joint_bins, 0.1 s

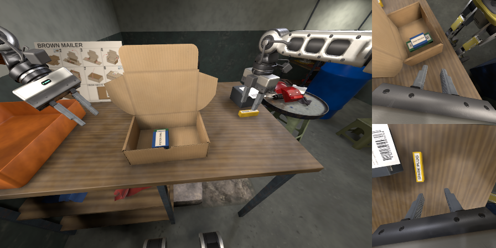R joints 111 44 -113 75 -73 87 -78, 527 -298 103, -1 1 -100, -96 -27 1, 51. L joints 103 63 -93 90 -49 91 -97, 423 248 154, -18 -55 -82, -81 56 -19, 33. Torso joints 294. Base. Head -5 42. Camera 123 -7 374, 74 -7 -67, -9 -100 0

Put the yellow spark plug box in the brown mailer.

120 122 128 108 128 126 125 118 128 128 128 128 128 128 128 76 128 128 128 128 128 128
